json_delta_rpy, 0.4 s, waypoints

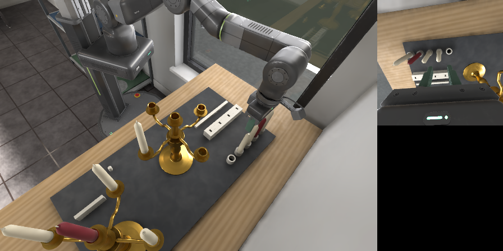R 747 -320 227, 0 0 -100, -45 -89 0, 36. Camera 649 -738 742, -16 54 -83, 94 33 4

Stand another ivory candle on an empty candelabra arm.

{"arm": {"position": {"x": 3.3, "y": 3.9, "z": -93.6}, "rotation": {"roll": -0.6, "pitch": -0.3, "yaw": 0.0}}}
